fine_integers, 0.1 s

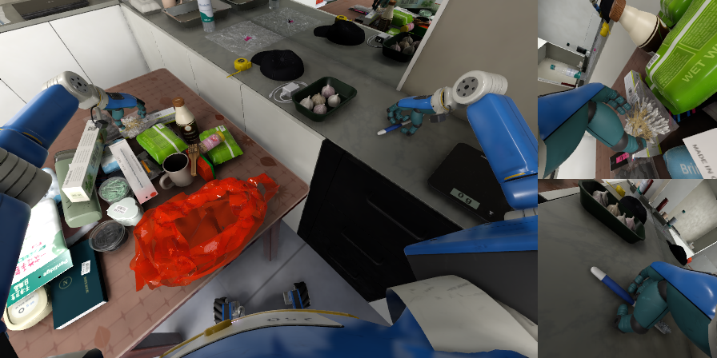R 577 -509 95, 0 0 -100, 96 27 0, 16, tips 17 25 106, 17 68 107, 6 43 74. L 797 350 72, 24 24 -94, -70 71 0, 61, tips 15 -9 124, 21 -85 125, 4 -85 125. Base. Head -10 55. Camera 123 -13 574, 56 -10 -82, -17 -98 0
57679,-50884,9548,18921,25026,-6,1553,1720,2524,10641,1715,6817,10721,619,4337,7445,79746,35034,7229,-10707,26034,1808,6076,1547,-894,12445,2104,-8453,12495,420,-8488,12482,0,0,0,-1737,9591

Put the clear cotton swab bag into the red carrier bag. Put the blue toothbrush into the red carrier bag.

57638,-50855,9116,18953,25077,-60,1010,1789,2926,10643,1769,6361,10823,617,4335,7453,79812,35046,7118,-10714,26038,1832,5146,1544,-1344,12446,2103,-7903,12507,419,-8072,12579,0,-8,-2,-1743,9591
